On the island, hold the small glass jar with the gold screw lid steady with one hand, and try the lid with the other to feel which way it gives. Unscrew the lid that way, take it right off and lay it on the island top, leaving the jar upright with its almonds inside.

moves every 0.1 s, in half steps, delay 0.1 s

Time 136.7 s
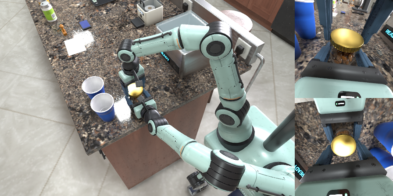C555 R474684391499600500423499436073e546606377 L473694394456525586589501546076e543647292

R502500499502356499500
R502500499502356499500
R503500501500356500500
R503500501500356500500
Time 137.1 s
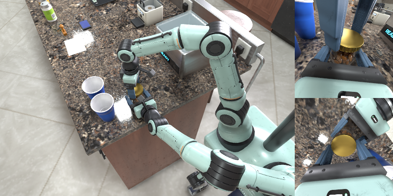C555 R474684391500600500493500400073e546606377 L474694394456526586589501545076e543647292

R503500501500356500500
R501500502500356500500
R501500502500356500500
R501500502500356500500
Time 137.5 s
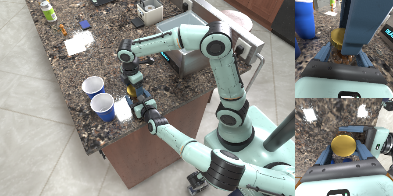C555 R475684391500600500567500426073e546606377 L474695394456526586589501545076e543646292

R499500503500356500500
R499500503500356500500
R499500503500358500500
R499500503501376502500
